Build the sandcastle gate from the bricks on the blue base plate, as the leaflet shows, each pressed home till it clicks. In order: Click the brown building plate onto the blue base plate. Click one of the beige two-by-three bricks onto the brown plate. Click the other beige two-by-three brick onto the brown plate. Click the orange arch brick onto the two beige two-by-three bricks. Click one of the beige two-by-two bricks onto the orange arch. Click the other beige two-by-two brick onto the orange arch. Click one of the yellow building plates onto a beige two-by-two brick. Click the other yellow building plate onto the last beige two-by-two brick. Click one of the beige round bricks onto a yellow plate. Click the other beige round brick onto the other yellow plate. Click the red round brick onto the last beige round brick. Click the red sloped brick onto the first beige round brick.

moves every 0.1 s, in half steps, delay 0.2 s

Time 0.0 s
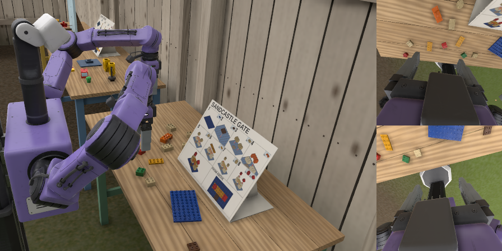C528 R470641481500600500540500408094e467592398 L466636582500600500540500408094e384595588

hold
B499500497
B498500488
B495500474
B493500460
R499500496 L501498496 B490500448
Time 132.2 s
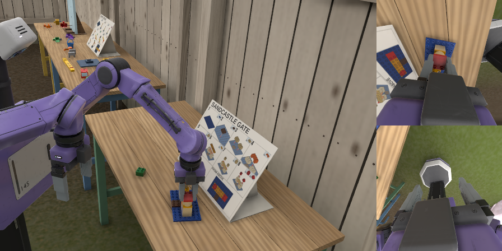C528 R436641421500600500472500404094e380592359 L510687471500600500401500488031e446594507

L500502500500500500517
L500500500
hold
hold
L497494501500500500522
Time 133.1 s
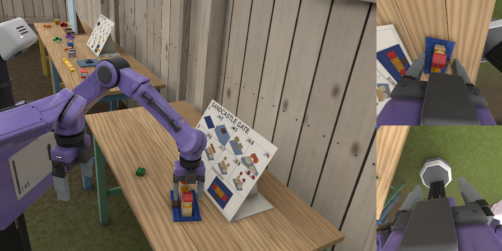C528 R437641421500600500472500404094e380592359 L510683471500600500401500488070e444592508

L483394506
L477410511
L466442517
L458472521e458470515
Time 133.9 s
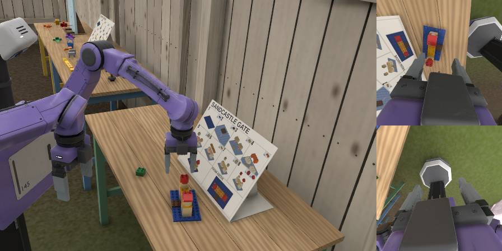C528 R436641421500600500472500404094e380592359 L501663475501600500401500488070e432582513

hold
hold
hold
hold
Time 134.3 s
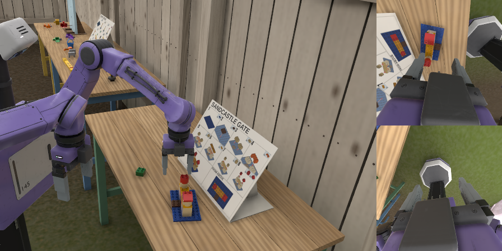C528 R436641421500600500472500404094e380592359 L500664476500600500401500488070e431581514

hold
hold
hold
hold
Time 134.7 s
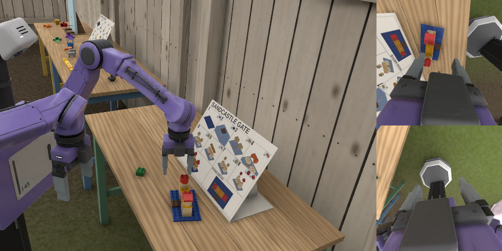C528 R436641421500600500472500404094e380592359 L500664476500600500401500488070e431581514

hold
hold
hold
hold
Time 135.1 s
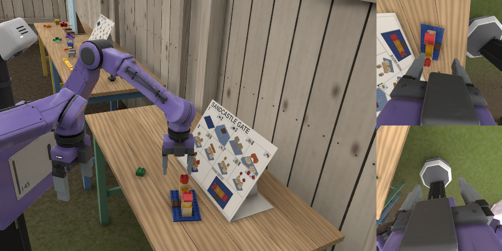C528 R436641421500600500472500404094e380592359 L500664476500600500401500488070e431581514

done
